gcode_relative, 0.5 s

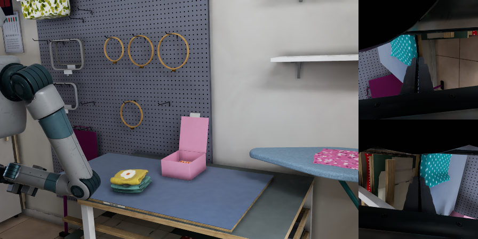R 331 38 25, 79 8 -60, 61 -3 79, 2. L 329 112 25, 83 -10 -55, -56 -6 -83, 3. Base. Camera -732 -1299 657, 84 50 -20, 50 -86 -4

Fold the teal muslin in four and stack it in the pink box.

T1 G91 G1 X-1.1 Y-0.5 Z1.8 A0.0 B0.0 C0.0 S5.7
T2 G91 G1 X0.0 Y0.4 Z2.0 A0.0 B0.0 C0.0 S5.3
